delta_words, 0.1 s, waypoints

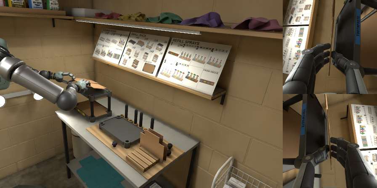R -407 522 1429, 15 21 97, 19 -96 18, 0, tips 0 -8 145, 23 8 146, 0 8 146, -23 8 146. L -567 526 1591, 97 15 17, -12 98 -16, 0, tips 0 10 145, 23 -7 146, 0 -5 146, -23 -5 146. Base. Camera 1619, 2 37 93, 100 -6 0

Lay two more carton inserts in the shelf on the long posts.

R left 14 down 16 away 1t500511496i500491495m500486492r500491497 L left 3 down 15 near 2t500489495i500508496m500514492r500507497 B500501500
